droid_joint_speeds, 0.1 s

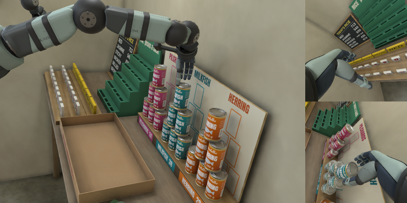R joints 136 40 -29 46 -50 -50 -23, 551 -534 336, -1 -1 -100, 94 35 -1, 64, tips 13 1 105, 18 78 106, 4 78 105, -11 77 102. L joints 144 29 42 110 48 -2 -15, 539 175 307, 0 0 -100, -100 0 0, 81, tips 13 10 103, 18 -89 104, 3 -89 105, -11 -90 102. Torso joints 778. Base. Camera -260 -990 669, 75 52 -42, 61 -79 11

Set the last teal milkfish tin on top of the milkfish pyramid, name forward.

[0.46, -0.79, -1.24, 1.42, -0.66, 0.95, -0.09, 0.21, 0.000, 0.000, 0.000, 0.000, 0.000, 0.000, 0.000, 0.000, 0.000, 0.000, 0.000, 0.000, 0.00, -0.03, 0.01, -0.04, 0.00, -0.03, -0.01, 0.00, 0.000, 0.000, 0.000, 0.000, 0.000, 0.000, 0.000, 0.000, 0.000, 0.000, 0.000, 0.000, -0.009, 0.000, 0.000, 0.00]
